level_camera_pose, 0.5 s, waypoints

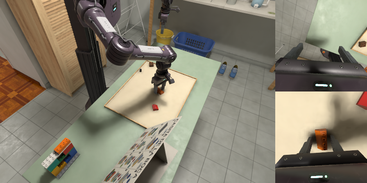R 147 774 727, 0 100 0, -80 0 -60, 54. L 203 617 1229, 0 100 0, -22 0 -97, 110. Base. Camera 795, 1 74 68, 100 -1 0
R537694432500600500420500440054 L551654557500600500478500403110 B500500500

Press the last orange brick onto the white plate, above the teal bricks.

R537694432500600500420500440010
